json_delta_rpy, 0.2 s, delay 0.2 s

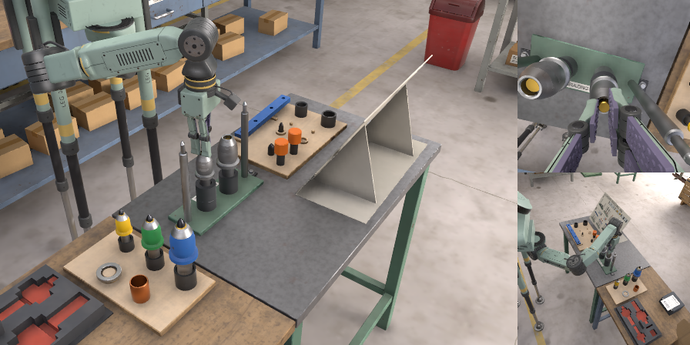R 730 -23 983, 0 0 -100, 53 -85 0, 11. Base. Camera 1595 -533 1633, -64 49 -59, 60 80 2

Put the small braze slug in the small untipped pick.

{"arm": {"grip": 0.17}}
